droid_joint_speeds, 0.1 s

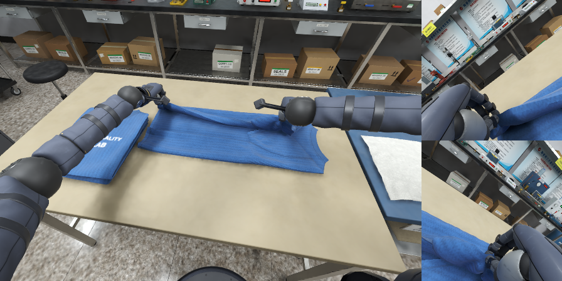R joints 99 57 -117 112 32 -70 100, 592 -324 97, 23 -12 -97, 87 -42 26, 0, tips 18 51 119, 21 61 126, 4 53 124, -13 51 121, -28 53 109. L joints 65 21 -64 58 38 -35 28, 789 120 64, 35 -10 -93, -90 26 -37, 0, tips 18 -50 120, 22 -61 127, 4 -54 125, -12 -51 122, -28 -53 110. Torso joints 641. Base. Head -7 49. Camera 128 -9 550, 66 -8 -75, -12 -99 0

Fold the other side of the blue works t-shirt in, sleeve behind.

[-0.22, -0.03, -0.08, 0.19, -0.61, -0.30, 0.46, 1.00, 0.000, 0.000, 0.000, 0.000, 0.000, 0.000, 0.000, 0.000, 0.000, 0.000, 0.000, 0.000, 0.000, 0.000, 0.000, -0.24, 0.11, 0.13, 0.26, -0.51, 0.20, 0.33, 1.00, 0.000, 0.000, 0.000, 0.000, 0.000, 0.000, 0.000, 0.000, 0.000, 0.000, 0.000, 0.000, 0.000, 0.000, 0.000, 0.000, 0.000, 0.000, 0.00, 0.00, 0.00]
